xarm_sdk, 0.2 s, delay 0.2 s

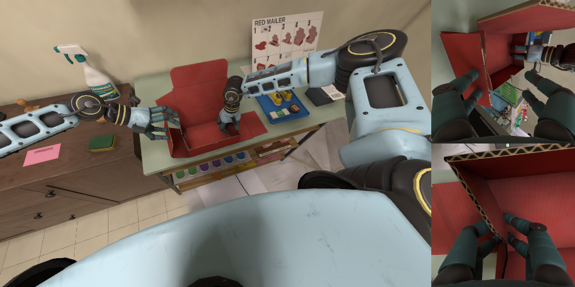R 464 -162 22, 0 0 -100, 4 100 0, 0, tips 17 -6 130, 19 7 130, -19 8 129, -19 -5 129. L 447 73 151, -2 -77 -64, -2 -64 77, 72, tips 19 41 127, 19 -47 131, -19 -45 130, -19 41 127. Base. Head -17 61. Camera 116 24 572, 45 -17 -87, -30 -95 3
right.set_servo_cartesian([463.9, -161.8, 22.4, -179.9, 0.0, 177.6])
right.set_gripper_position(0)
right.move_thumb(16.9, -5.6, 129.9)
right.move_index(18.6, 7.1, 130.5)
right.move_middle(-18.6, 8.2, 128.7)
right.move_ring(-18.6, -4.9, 129.0)
left.set_servo_cartesian([446.8, 73.1, 150.7, 129.6, -0.1, -1.4])
left.set_gripper_position(551)
left.move_thumb(18.6, 41.4, 126.9)
left.move_index(18.6, -47.3, 130.6)
left.move_middle(-18.6, -44.9, 130.0)
left.move_ring(-18.6, 41.5, 126.7)
base.move(0.0, 0.0, 0.0)
head.move(-17.5, 61.4)

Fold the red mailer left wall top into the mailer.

right.set_servo_cartesian([464.7, -161.9, 20.6, -179.9, 0.0, 177.5])
right.move_thumb(18.4, 16.2, 117.0)
right.move_index(18.6, -25.3, 107.7)
right.move_middle(-18.6, -19.8, 109.7)
right.move_ring(-18.6, 24.3, 108.6)
left.set_servo_cartesian([440.1, -19.6, 148.7, 114.3, 0.0, -1.5])
left.set_gripper_position(360)
left.move_thumb(18.6, 33.3, 125.5)
left.move_index(18.6, -29.2, 127.0)
left.move_middle(-18.6, -29.8, 127.8)
left.move_ring(-18.6, 29.2, 125.3)
base.move(-0.1, -0.2, 0.0)
head.move(-17.3, 61.3)
